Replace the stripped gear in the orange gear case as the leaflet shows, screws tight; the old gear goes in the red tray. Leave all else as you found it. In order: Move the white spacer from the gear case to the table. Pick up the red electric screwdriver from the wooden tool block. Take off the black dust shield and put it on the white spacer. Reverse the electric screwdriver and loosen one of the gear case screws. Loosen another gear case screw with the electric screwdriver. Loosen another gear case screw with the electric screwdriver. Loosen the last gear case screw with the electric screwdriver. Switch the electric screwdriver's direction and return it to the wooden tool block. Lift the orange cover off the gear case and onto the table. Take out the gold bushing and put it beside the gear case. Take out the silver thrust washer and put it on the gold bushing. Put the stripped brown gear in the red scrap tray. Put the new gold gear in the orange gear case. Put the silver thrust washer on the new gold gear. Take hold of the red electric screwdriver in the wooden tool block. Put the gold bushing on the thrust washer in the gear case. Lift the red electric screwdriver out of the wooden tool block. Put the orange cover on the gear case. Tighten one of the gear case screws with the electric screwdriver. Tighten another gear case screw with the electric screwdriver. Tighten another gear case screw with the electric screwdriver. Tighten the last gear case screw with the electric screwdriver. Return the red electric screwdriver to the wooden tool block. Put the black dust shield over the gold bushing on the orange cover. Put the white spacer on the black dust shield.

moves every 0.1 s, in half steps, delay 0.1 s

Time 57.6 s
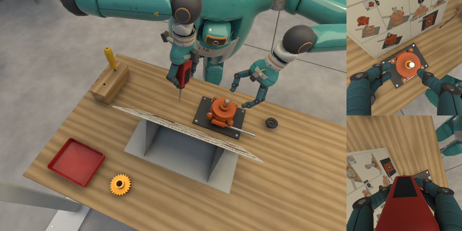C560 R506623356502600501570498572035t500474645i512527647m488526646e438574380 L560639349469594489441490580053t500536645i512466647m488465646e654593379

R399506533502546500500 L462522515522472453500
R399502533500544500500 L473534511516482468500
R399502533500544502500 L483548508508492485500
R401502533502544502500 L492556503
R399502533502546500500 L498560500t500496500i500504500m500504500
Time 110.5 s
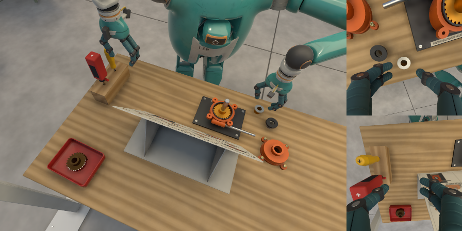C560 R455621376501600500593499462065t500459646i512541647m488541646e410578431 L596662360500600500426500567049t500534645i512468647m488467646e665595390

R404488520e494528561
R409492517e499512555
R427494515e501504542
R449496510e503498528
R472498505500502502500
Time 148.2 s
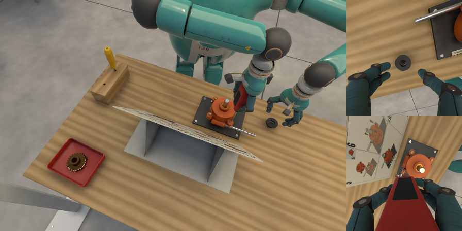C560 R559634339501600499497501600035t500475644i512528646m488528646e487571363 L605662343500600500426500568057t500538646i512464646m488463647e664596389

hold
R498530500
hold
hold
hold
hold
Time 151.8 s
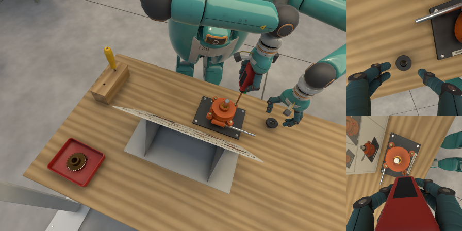C560 R566632358499600500496499600035t500475644i512528646m488528646e493566365 L605662343500600500426500568057t500538646i512464646m488463647e664596389

R498524498
R498526498
R498526498
R498526498
hold
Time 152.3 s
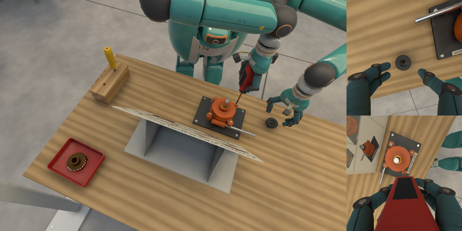C560 R566633358500600500496500600035t500475644i512528646m488528646e492567364 L605662343500600501426500568057t500538646i512464646m488463647e664596389

hold
R498524498
R498512498
R498502498
R498506500
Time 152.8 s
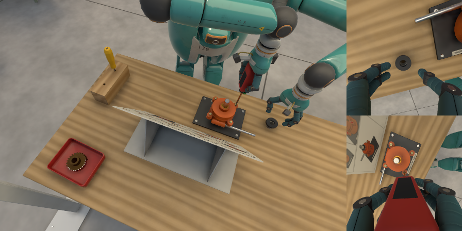C560 R566633358500600500496500600035t500475644i512528646m488528646e492567364 L605663343500600501426500568057t500538646i512464646m488463647e664596389

R498512500
R498518500
R498522498
R498524498
R498526498
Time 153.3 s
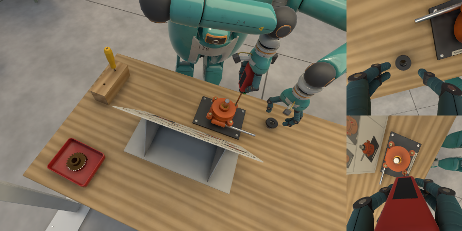C560 R566634358500600500496500600035t500475644i512528646m488528646e492567364 L605662343500600500426500568057t500538646i512464646m488463647e664595389

hold
R498528500
hold
hold
hold
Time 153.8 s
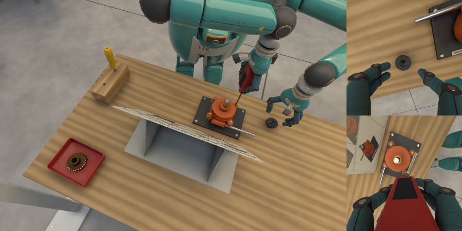C560 R566634358500600500496500600035t500475644i512528646m488528646e492568364 L605662343500600500426500568057t500538646i512464646m488463647e664596389

hold
R498526498
hold
R498528498
hold
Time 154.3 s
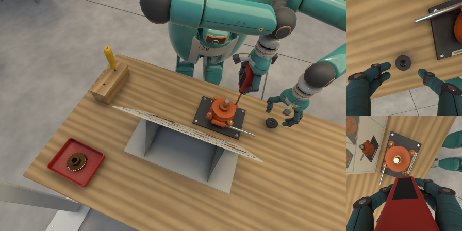C560 R566634358500600500496500600035t500475644i512528646m488528646e492568364 L605662343500600500426500568057t500538646i512464646m488463647e664596389

hold
hold
hold
R498528498
hold
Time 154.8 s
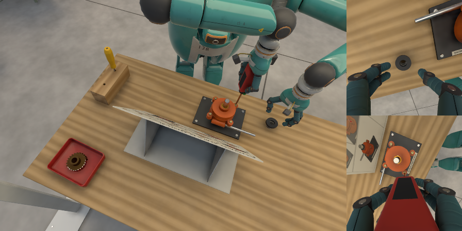C560 R566635358500600500496500600035t500475644i512528646m488528646e492568364 L605662343500600500426500568057t500538646i512464646m488463647e664596389

R496526499
hold
hold
R496510499502496502500
R496494499502490502500
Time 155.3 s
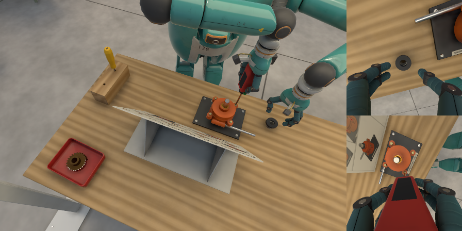C560 R567634358500600500493500600035t500475644i512527646m488528646e492568364 L605662343500600500426500568057t500538646i512464646m488463647e664596389

R498474498
R496456500500500500500
R479456511
R456472520
R434488522e436486508
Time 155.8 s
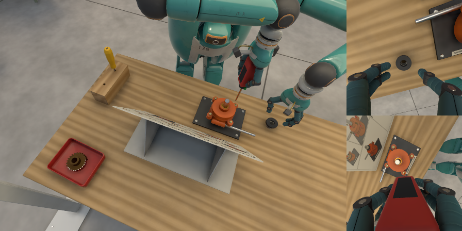C560 R563627359499600500489500599035t500475644i512528646m488528646e490565365 L605662343500600500426500568057t500538646i512464646m488463647e664595389

R419500516e423488512
R416504492502502500500
R423502465502504500500
R444506442502508502500
R463508432502514502500
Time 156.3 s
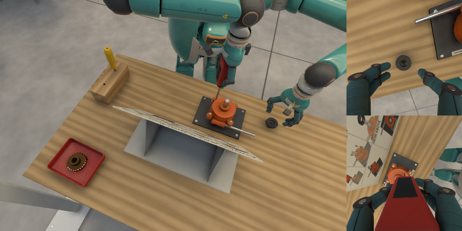C560 R543626357500600501491499600035t500475644i512528646m488528646e470565367 L605662343500600500426500568057t500538646i512464646m488463647e664596389

R479506442502514500500e492508499
R489504457500510500500
R495500478
R497502494500502500500
hold
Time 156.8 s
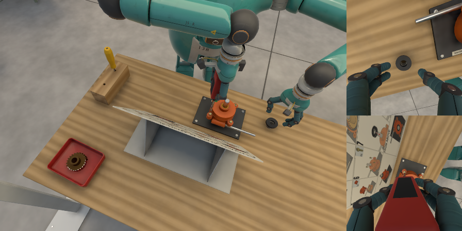C560 R538628345500600502500498600035t500475644i512528646m488528646e467567367 L605662343500600500426500568057t500538646i512464646m488463647e664596389

hold
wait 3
R502504502498496500500
R504512503496490500500
R504522503498490502500
R502526504
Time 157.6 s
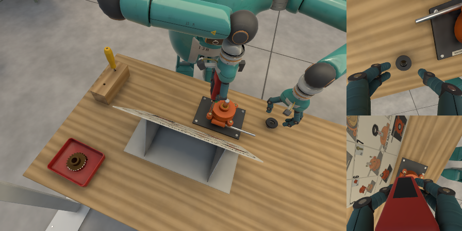C560 R538629345500600501498499600035t500475644i512528646m488528646e467568367 L605662343500600500426500568057t500538646i512464646m488463647e664596389

R502524502500500500500
R500522500
R498526498
R498526498
R498526498
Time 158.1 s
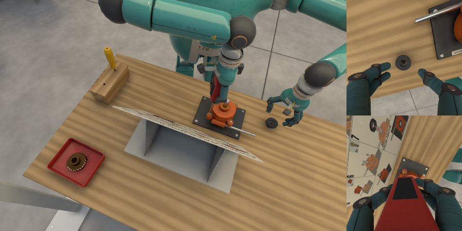C560 R539633346500600500495500600035t500475644i512528646m488528646e467570366 L605662343500600500426500568057t500538646i512464646m488463647e664596389

R498526498
hold
hold
R498524498
R498512498
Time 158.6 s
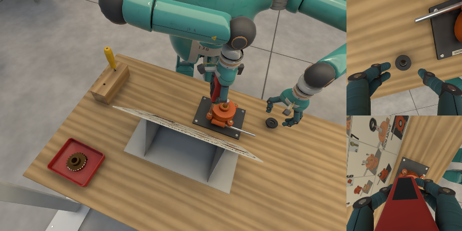C560 R539633346500600500495500600035t500475644i512528646m488528646e467570366 L605663343500600501426500568057t500538646i512464646m488463647e664596389

R498502498
R498506498
R498512500
R498516500
R498522500
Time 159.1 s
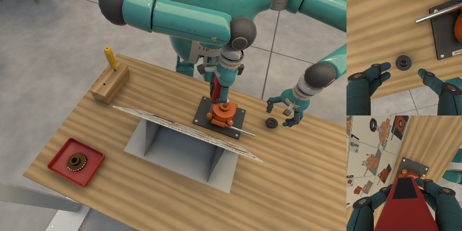C560 R539633346499600500495500600035t500475644i512528646m488528646e467570366 L605662343500600500426500568057t500538646i512464646m488463647e664596389

R498524498
R498526498
R498528498
hold
hold
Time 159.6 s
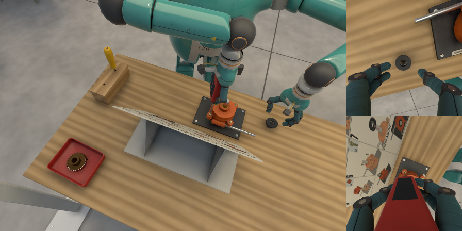C560 R539634346500600500495500600035t500475644i512528646m488528646e467571366 L605662343500600500426500568057t500538646i512464646m488463647e664596389

R498528498
hold
R496528499
hold
hold
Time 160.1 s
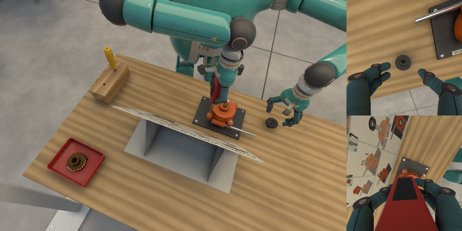C560 R539634346500600500495500600035t500475644i512528646m488528646e467571366 L605662343500600500426500568057t500538646i512464646m488463647e664596389

hold
R498528498
hold
R496528499
hold
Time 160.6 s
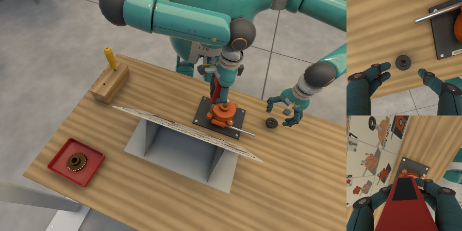C560 R540634346500600500495500600035t500475644i512528646m488528646e468571365 L605662343500600500426500568057t500538646i512464646m488463647e664596389

R496528499
R496528499
hold
hold
R496512499502498502500 L500518498
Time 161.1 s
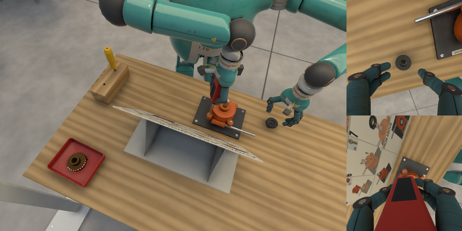C560 R540635346500600499493501600035t500475644i512527645m488528646e467571365 L605662343500600500426500568057t500538646i512464646m488463647e664596389

R496494499502490502500 L500536496
R494470499 L500546496
R490446501500502500500 L500546500498500500500t500496500i500504500m500504500
R469446512500520500500 L500542504t500495500i500505500m500505500
R440464522500536500500e443474531 L500534502t500495500m500505500
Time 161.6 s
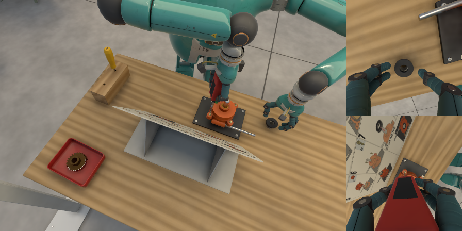C560 R539630346499600500488500599035t500475644i512528646m488528646e467569366 L605670342500600501426500568057t500538646i512464646m488463647e664600388

R416484525500546500500e423478542 L500520500t500495500i500505500m500505500
R405496528500552500500e413486549 Lt500495500i500505500m500505500
R401504533502554500500e410502554 Lt500495500i500505500m500505500
R401502533502556500500e413502561 Lt500495500i500505500m500505500
R401504531502556500500e416502569 Lt500500499i500505500m500500499
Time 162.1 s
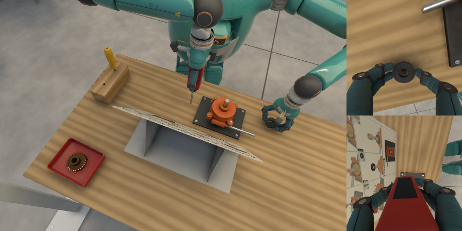C560 R516624353500600499531501595035t500475644i512528646m488528646e446565378 L605676343500600500426500568042t500530646i512472646m488470647e663602388

R401504531500554500500e423506574 L500502500t500497499i500501500m500502499
R403502530500554502500e427510578 Lt500493498i500503499m500505499
R403502530502554502500e432516581 Lt500488497i500506498m500508498
R401500531500554500500e439514590 Lt500488497i500508498m500509498
R401502531500554500500 Lm500510498
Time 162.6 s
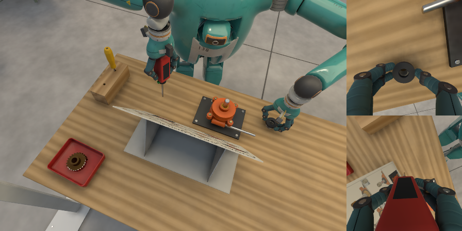C560 R489625362500600500575501566035t500475644i512528646m488528646e424568399 L605675342500600500426500568040t500529645i512473646m488471646e663602388

R403504530502554500500
R403502530500554500500
R401502531500554502500
R401502533500554502500
R403502530500554500500
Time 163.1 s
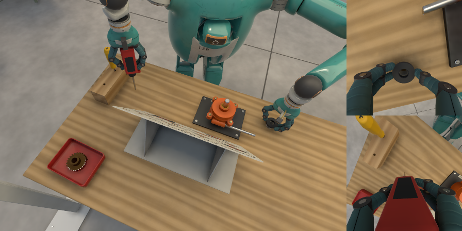C560 R462626370500600499598501520035t500475644i512528646m488528646e412574426 L605676342500600500426500568039t500529645i512473646m488471646e663602388

R401500531500556500500
R405500530500554500500e495524575
R411502527500548502500
R430502521500538502500
R450500516500528502500
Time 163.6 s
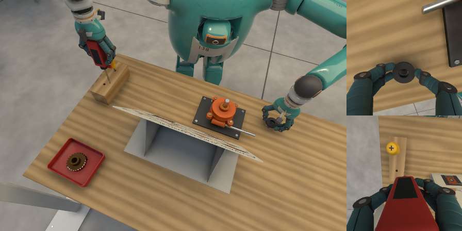C560 R436626378499600499595500470035t500475644i512528646m488528646e410580448 L605675342500600500426500568039t500529645i512473646m488471646e663602388

R475498507500514500500
R494498501500504500500
hold
R502498500
hold
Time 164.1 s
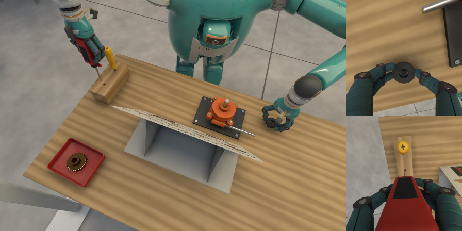C560 R429627380499600499590501457035t500475644i512528646m488528646e410581452 L605676342500600500426500568039t500529645i512473646m488471646e663602388

hold
R502500502500498500500
R504502503500494500500
R506504503500492498500
R504506501
R502506502
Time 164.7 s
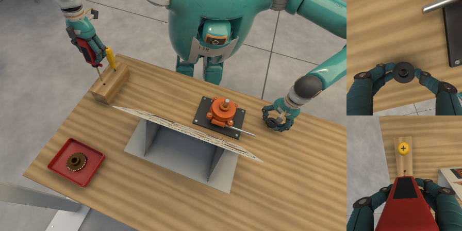C560 R430627381499600499592500461035t500475644i512528646m488528646e410581453 L605676342500600500426500568039t500529645i512473646m488471646e663602388

R500508500
R500508500
R500508500500498500500
R500508500
R500508500
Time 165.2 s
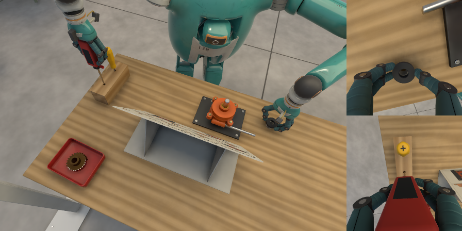C560 R430630381500600499592500462035t500475644i512528646m488528646e410581453 L605676342500600500426500568039t500529645i512473646m488471646e663602388

R500508500
R502510500
R502510500
R500508500
R500504500
